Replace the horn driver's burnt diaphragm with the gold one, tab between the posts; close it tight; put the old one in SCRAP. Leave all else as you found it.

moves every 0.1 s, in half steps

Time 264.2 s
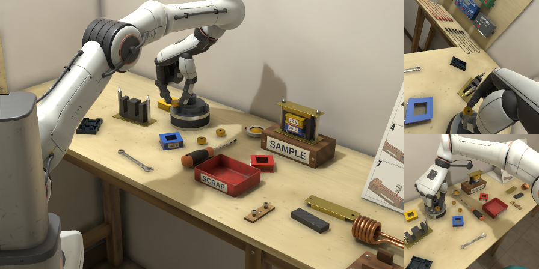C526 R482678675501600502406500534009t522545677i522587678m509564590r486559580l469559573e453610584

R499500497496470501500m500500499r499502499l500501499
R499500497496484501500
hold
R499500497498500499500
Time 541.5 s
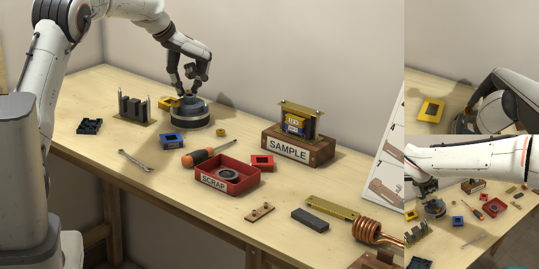C526 R490678694498600501593501537007t521547676i522588678m509561597r486558586l470557578e429591579

R500498500498578499500m500500496r499501496l500500497
R500498500496574499500i501488497m500500496r500501496l500500497
R501498498496568499500m500500496r500501496l500501497
R501498498496560499500
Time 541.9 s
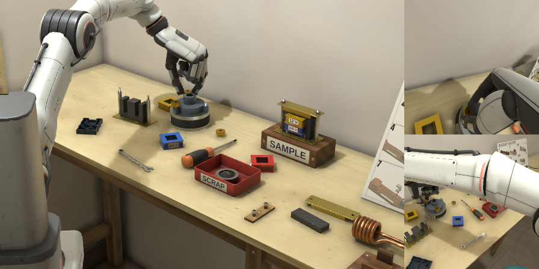C526 R490678694500600501599501484007t521546677i522587678m510562592r486559581l469558574e429605592

R501498498498548499500m500501497r499502498l500501498
R501498498497536501500
R499498496497524501500m500502498r499502498
R499500496
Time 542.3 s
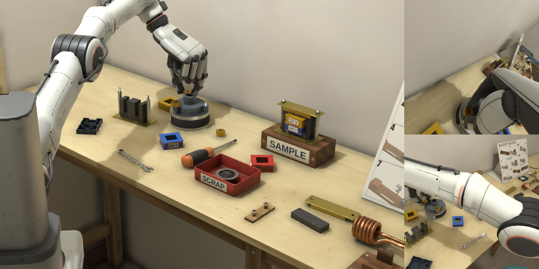C526 R490678695500600501592501461008t521546676i522587678m510563589r485560580l469559572e430622602

hold
hold
hold
hold
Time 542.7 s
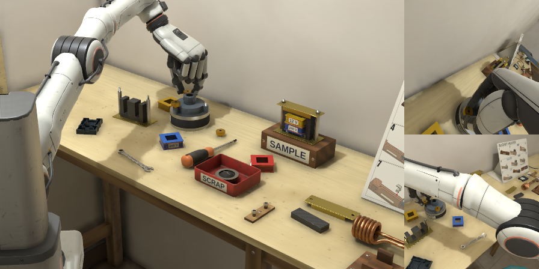C526 R490678694500600500592500461008t521546677i522587678m510564589r485561579l469559572e431623603

R501498498500492500500t501507499i501494499
R501498498500482500500t499500500i500500501
R501496498500470500500t500499500i500501500
R499496497503458499500t500499499i500502499
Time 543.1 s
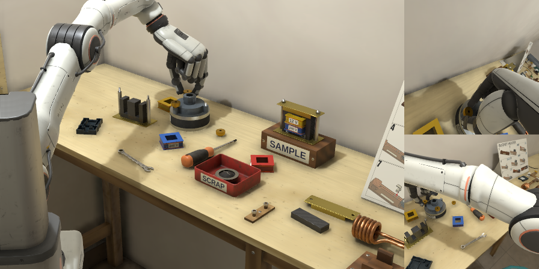C526 R490678695499600499597500477011t522544677i522588678m510564589r485561579l469559572e430614599

R499496497503452499500t500499499i500502499
R497494497503444499500t499498500i499503500
R498494499503438499500t499495500i499504500m500499506r500500504l501498505
R499494497504438499500r500498505l500498505
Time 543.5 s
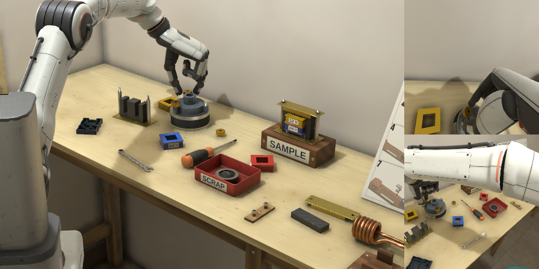C526 R490678694500600499598500520016t521540677i521592678m510563592r485560582l469558575e428598587

R499496497504438501500t500497500i500502500m499498511r500497510l501498508
R499496497502436501500m499500507l501499506
R501494498503436499500m499501506r500500505l501500504
R499496497504440499500m500500503r500500503l500500502
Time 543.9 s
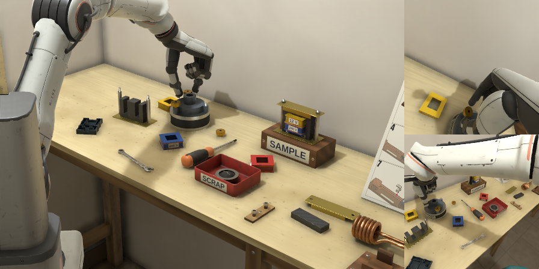C526 R490678694500600498577501563019t521538677i522594678m509562601r486558590l469556582e430590577

R499496497504444501500m500500503r500500503l500500502
R501496498504454501500m500500503
R503498499504466501500m500500503r500499502l501500502
R501500498502478501500m500500503l501499501
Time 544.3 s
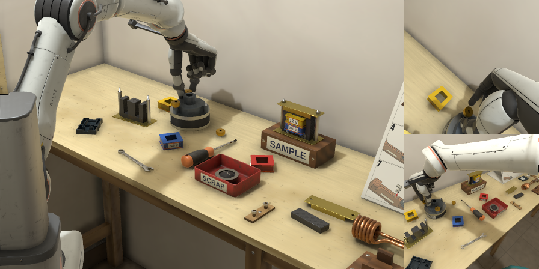C526 R490678694500600499554500584019t521538677i522594678m509562604r486557593l469556584e433588573

Rl501499501
hold
hold
Rt500504500i500497500
Rt500505500i500496500
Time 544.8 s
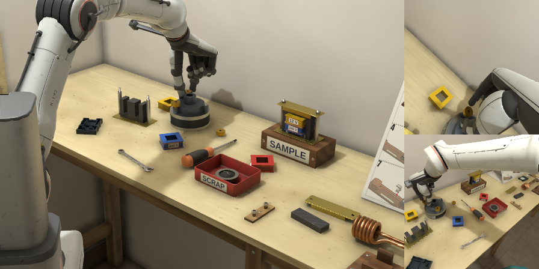C526 R490678694500600500552500585018t521539677i522594678m509562605r486557594l470555584e433588573

R499496497502502501500t500505500i500495500
Rt500504500i500495500
R501498498500502500500t500504500i500495500
R500498500500504500500t500504500i500500499
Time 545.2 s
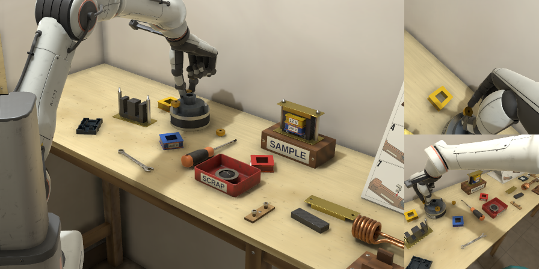C526 R490678694500600500553500585010t521544677i522589678m509562605r486557594l470555584e433588573

R498498499500516500500t500502499i500497499
R499500497500532500500t501507498i501493498m500500497r500501498l500501498
R499498497500546500500t502511497i502488497m500499495r500500496l501501496
R498498499498554499500t502512497i502487497r500500496
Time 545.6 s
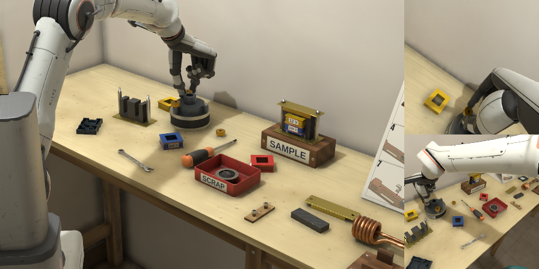C526 R490678694499600501571500571008t520545676i522588678m509562603r486557592l470556582e431588574

R498498499498562499500m500500495r500500496l501501496
R498498499498572499500m500500495r500500496l501501497
R499500497498578499500t503512497r500501496l501501497
R499500497498578499500m500500496r500501496l500501497
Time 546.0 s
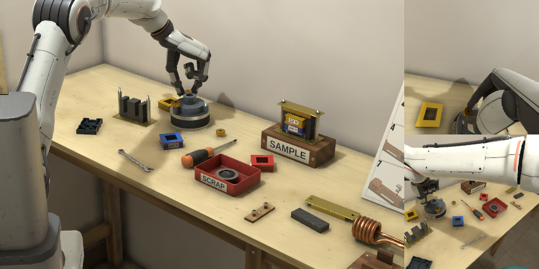C526 R490678694499600501596501526008t520545676i522587678m509562597r486557587l470557578e429594583

R499500497496574499500m500500496r500501496l500501497
R498500499496566501500
R498500499496558501500t504512497i501489497m500500496r500501496l500501497
R499500497497544501500
